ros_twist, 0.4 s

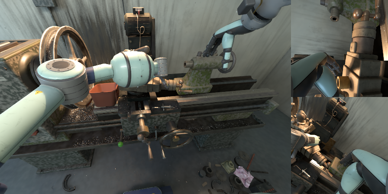R 499 -320 349, 0 0 -100, 100 0 0, 96, tips 15 -12 123, 21 106 124, 4 106 125, -13 107 122. L 705 -107 176, 51 49 -71, -76 64 -11, 52, tips 15 -13 124, 21 -80 126, 4 -80 125, -12 -81 122. Camera 132 -11 516, 75 -10 -66, -13 -99 0

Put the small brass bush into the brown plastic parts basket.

right_twist: {linear: {x: 0.000, y: 0.000, z: 0.000}, angular: {x: 0.00, y: 0.00, z: 0.00}}
right_gripper: {position: 0.096}
right_thumb: {thumb_x: 0.000, thumb_y: 0.000, thumb_z: 0.000}
right_index: {index_x: 0.000, index_y: 0.000, index_z: 0.000}
right_middle: {middle_x: 0.000, middle_y: 0.000, middle_z: 0.000}
right_ring: {ring_x: 0.000, ring_y: 0.000, ring_z: 0.000}
left_twist: {linear: {x: 0.011, y: 0.012, z: -0.016}, angular: {x: 0.00, y: 0.00, z: 0.00}}
left_gripper: {position: 0.044}
left_thumb: {thumb_x: 0.000, thumb_y: -0.012, thumb_z: -0.001}
left_index: {index_x: 0.000, index_y: 0.010, index_z: 0.000}
left_middle: {middle_x: 0.000, middle_y: 0.007, middle_z: 0.000}
left_ring: {ring_x: 0.000, ring_y: 0.006, ring_z: 0.000}
